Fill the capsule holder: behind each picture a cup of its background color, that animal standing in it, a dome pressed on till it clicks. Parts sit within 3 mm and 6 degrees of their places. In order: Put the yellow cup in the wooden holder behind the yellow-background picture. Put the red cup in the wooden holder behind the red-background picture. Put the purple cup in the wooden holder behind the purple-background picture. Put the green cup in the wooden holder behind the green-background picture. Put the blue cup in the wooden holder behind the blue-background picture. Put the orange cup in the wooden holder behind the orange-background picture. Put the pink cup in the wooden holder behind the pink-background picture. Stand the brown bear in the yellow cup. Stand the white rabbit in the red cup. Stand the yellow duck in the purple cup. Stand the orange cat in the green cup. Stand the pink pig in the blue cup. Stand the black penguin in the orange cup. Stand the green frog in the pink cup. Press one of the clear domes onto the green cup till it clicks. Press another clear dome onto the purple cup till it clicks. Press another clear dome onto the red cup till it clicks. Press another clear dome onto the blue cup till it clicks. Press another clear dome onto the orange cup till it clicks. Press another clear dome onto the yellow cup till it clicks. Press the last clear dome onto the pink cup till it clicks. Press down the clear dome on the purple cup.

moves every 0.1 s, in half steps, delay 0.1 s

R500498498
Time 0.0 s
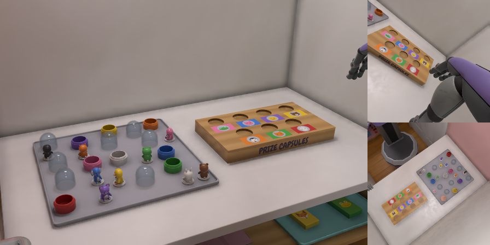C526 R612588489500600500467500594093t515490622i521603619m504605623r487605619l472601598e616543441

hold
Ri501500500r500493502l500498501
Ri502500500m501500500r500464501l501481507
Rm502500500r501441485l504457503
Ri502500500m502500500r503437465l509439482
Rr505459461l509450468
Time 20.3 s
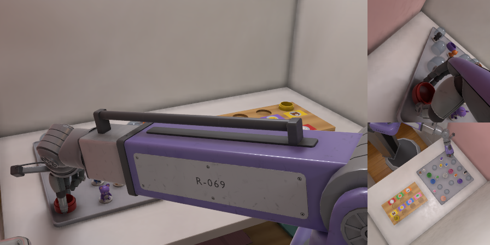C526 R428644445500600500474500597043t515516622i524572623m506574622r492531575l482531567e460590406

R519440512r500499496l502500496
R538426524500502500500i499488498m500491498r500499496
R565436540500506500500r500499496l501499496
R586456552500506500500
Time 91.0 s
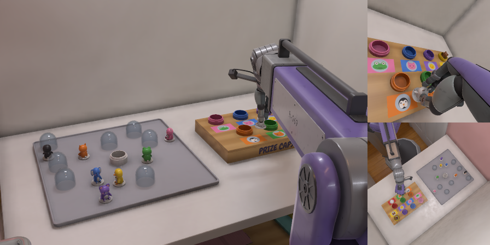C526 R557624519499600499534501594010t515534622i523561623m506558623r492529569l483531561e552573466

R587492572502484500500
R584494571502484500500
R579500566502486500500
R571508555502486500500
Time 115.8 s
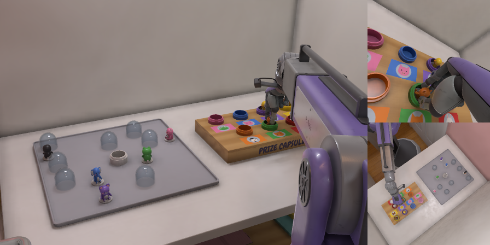C526 R566634534500600500499500600013t515528622i524558622m507556624r492529569l483531561e567581482

R500498498500494500500t500499500i499501501m500502500r500500499
R500498498500494500500t500499500i500502501
R500496500t500495500i500505501m500506500r500501500
R498488499t500493500i500510501m500512499r500501503l500500502
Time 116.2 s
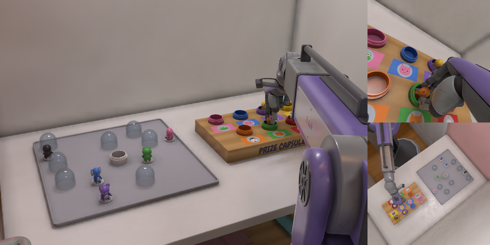C526 R566634534500600500495500600016t515527622i524559622m507558624r492529569l483531561e568581482

R493470497t500491500i500514501m500515500r499502505l499501505
R483452498t500490499i500514500m500514499
R454448496t500490500i500512500m500512500l499501505
R424454493t500489500i500511500m500511500r500501503
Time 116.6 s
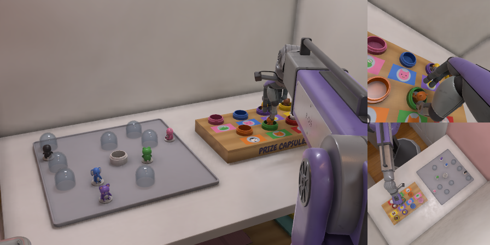C526 R563627534500600500495500600042t515517622i524574623m507574623r492531574l482532565e567577482

R402474492t500493500i500507500
R393492492t500497500r500500502l500501502
R391508493t500501500r500500502l501501503
R391512491t500503500
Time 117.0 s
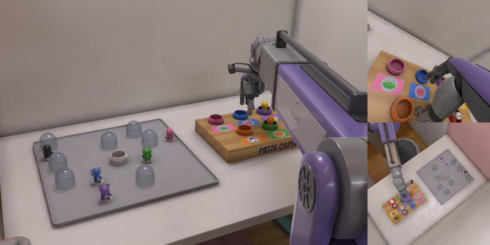C526 R544623533500600500495500600058t515509622i524583623m507583623r492532576l482532568e552572480

R391514491
R391512491l500500501
R391512493
R391512493
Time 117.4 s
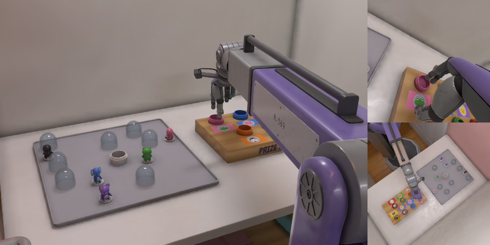C526 R522626531500600500495500600056t515512622i524583623m507583623r492532578l482532570e533574479

R391514493
R393514492
R399514491
R414514491
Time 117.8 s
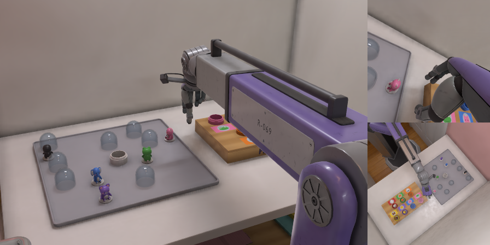C526 R499629530500600500495500600056t515512622i524583623m507583623r492532578l482532570e514577479

R437514494
R464514496
R485508497
R496502499
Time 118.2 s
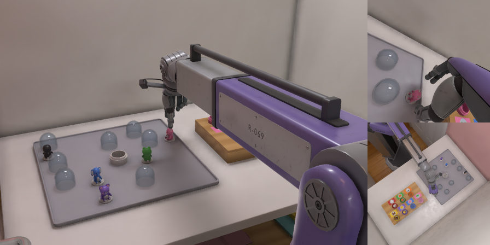C526 R488632529500600500495500600056t515512622i524583623m507583623r492532578l482532570e503580478

hold
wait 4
R504498499
hold
hold
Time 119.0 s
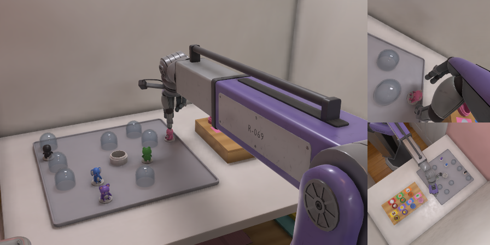C526 R488633529500600500495500600056t515512622i524583623m507583623r492532578l482532570e502580478

hold
R500514498t500503500m500496500
R500530500t500507500i500496500m500492500
R500540500t500510500i500493500m500489500
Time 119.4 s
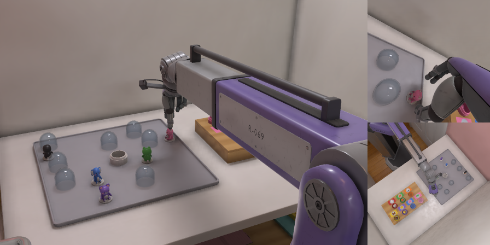C526 R488633529500600500495500600055t515512622i524583623m507583623r492532578l482532570e502581478

R500536500t500510500i500492500m500489500
R500526500i500492500m500489500
R500514500t500504500i500493500m500489500
R502504500t500503500i500492500m500488500
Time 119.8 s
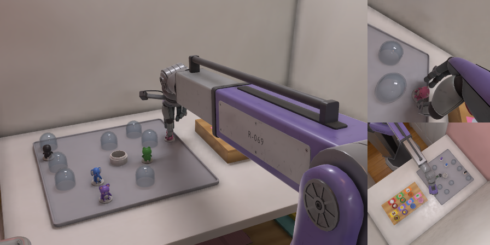C526 R488641529500600500495500600034t515523622i524575623m507569623r492532578l482532570e502587479

R501500498t500505500i500490500m500494500
Rt500508500m500495500
Rt500511500i500492499
Rt500505500i500494499
